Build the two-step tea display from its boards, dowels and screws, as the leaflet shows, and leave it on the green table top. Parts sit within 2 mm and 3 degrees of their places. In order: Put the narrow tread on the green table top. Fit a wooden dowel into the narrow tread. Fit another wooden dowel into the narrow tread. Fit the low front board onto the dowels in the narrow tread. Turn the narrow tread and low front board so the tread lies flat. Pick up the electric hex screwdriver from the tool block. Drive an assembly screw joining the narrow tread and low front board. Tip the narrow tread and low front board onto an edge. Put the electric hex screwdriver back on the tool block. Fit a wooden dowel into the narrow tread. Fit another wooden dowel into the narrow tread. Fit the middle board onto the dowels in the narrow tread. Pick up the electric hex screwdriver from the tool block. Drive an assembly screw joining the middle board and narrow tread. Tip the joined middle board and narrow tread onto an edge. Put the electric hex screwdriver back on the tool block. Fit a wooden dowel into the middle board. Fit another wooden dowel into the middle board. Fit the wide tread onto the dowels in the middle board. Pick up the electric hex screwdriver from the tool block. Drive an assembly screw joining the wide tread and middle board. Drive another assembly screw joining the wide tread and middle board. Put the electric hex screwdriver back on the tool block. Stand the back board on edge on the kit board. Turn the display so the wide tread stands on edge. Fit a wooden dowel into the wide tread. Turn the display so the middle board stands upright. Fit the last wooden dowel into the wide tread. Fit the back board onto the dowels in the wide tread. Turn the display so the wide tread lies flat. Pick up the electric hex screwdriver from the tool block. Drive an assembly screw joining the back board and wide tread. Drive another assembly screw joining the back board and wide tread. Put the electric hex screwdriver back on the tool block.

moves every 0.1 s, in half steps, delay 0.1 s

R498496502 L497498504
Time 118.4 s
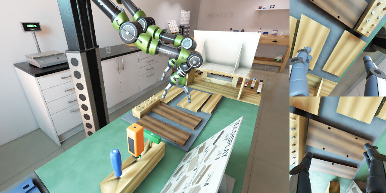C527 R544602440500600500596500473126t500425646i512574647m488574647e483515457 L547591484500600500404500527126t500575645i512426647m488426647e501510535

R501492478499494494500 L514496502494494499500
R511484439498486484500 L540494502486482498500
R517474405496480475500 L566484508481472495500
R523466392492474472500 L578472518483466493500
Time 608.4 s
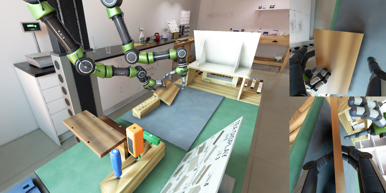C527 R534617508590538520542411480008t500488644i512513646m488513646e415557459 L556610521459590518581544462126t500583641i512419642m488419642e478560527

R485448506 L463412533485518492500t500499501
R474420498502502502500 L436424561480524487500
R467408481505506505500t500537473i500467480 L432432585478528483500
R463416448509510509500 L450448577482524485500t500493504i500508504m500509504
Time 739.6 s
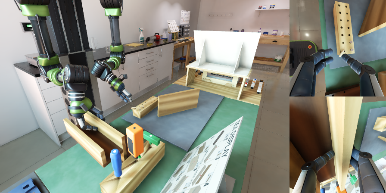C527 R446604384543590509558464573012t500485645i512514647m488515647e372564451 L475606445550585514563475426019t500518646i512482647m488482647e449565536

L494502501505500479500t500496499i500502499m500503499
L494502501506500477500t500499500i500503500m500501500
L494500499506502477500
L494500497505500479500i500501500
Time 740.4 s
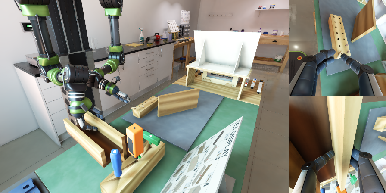C527 R446604384543590509558464573012t500485645i512514647m488515647e372564451 L474606444571568518554464424013t500516646i512486646m488485647e449565530

L489500492505500479500
L487500492505500479500
L485498490505500479500
L485498490505500479500
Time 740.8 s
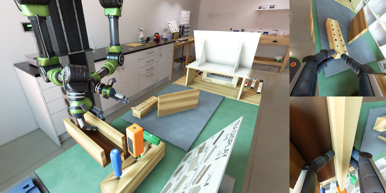C527 R446604384543590509558464573012t500485645i512514647m488515647e372564451 L472606443580557520549460422013t500516646i512486646m488485647e447565526

L486498488503500478500
L488500488503500478500
L488500488503502478500
L488500488505502479500
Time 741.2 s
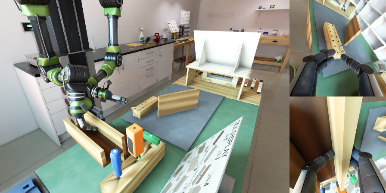C527 R446604384543590509558464573012t500485645i512514647m488515647e372564451 L470605440587545521543456421013t500516646i512486646m488485647e445564520

L485500490505500479500
L487498490505500479500
L491498495
hold
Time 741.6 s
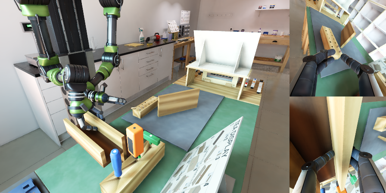C527 R446604384543590510558464573012t500485645i512514647m488515647e372564451 L467605438592532522536453419013t500516646i512486646m488485647e442563514

hold
L502502502
L504508503
L506516503
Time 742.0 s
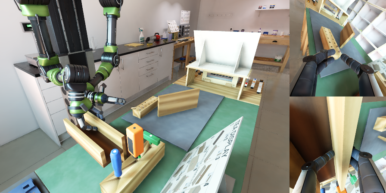C527 R446604384543590510558464573012t500485645i512514647m488514647e372564451 L467605437592531522535453419013t500516646i512486646m488485647e441563513

L508522503
L508524503
L508524503
L507524505
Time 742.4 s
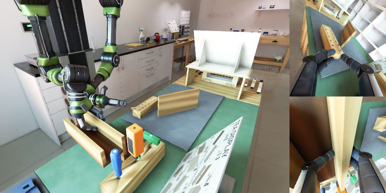C527 R446604384543590510558464573012t500485645i512514647m488514647e372564451 L469609438592531522535453419013t500516646i512486646m488485647e441563511

L509524505
L509524505
L509522505
L509520505
